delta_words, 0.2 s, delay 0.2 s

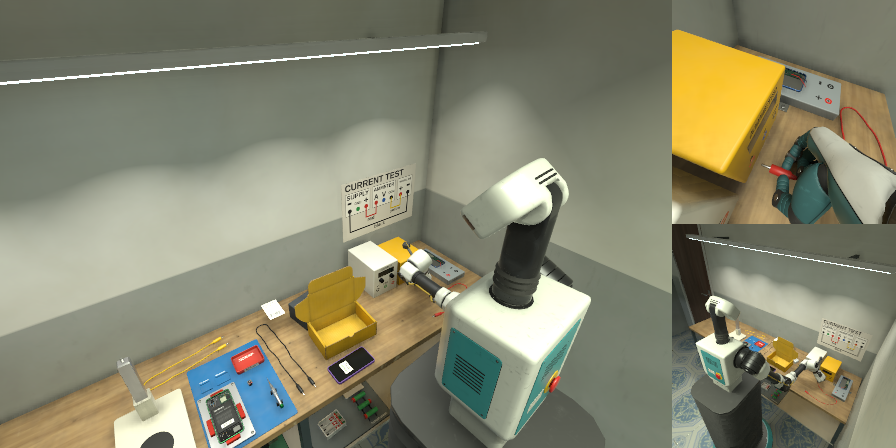R 290 970 1148, -41 89 18, 82 27 50, 0, tips 18 35 106, 19 56 107, 7 45 63, -10 43 56, -22 42 51. Base. Camera 999, -2 50 87, 100 4 0

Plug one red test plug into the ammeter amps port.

R left 10 away 12 tipaway 0 close 1t500506497i501493496m500500500r500500500l500500500 B500500500
